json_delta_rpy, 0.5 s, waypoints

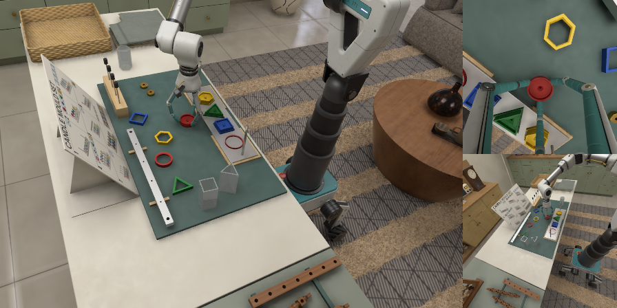R 530 -161 809, 0 0 -100, 23 -97 0, 51, tips 0 -30 198, 28 16 199, -29 17 199. Base. Camera 893 729 1664, -37 -58 -73, -89 44 10

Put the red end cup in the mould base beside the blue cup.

{"arm": {"position": {"x": -15.3, "y": 21.2, "z": 62.2}, "rotation": {"roll": 0.1, "pitch": 0.0, "yaw": 1.6}, "grip": 0.20, "thumb": {"thumb_x": 0.0, "thumb_y": 15.0, "thumb_z": -3.8}, "index": {"index_x": -21.3, "index_y": -12.3, "index_z": -6.4}, "middle": {"middle_x": 21.4, "middle_y": -12.4, "middle_z": -6.5}}}
